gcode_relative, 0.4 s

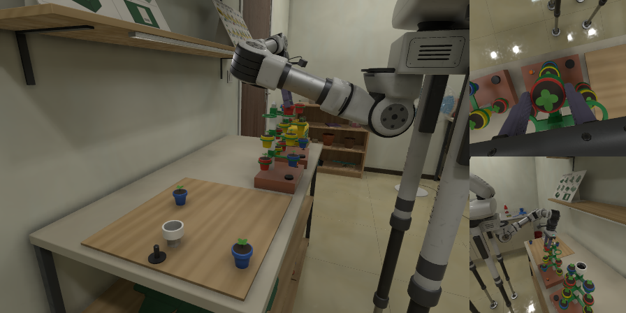R 536 -277 325, -26 -1 -97, -1 100 -1, 49. Base. Camera 329 758 434, 37 -88 -30, -92 -39 1

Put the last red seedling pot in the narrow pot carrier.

G91 G1 X-0.4 Y-0.7 Z-21.3 A0.0 B0.0 C0.0 S46.5
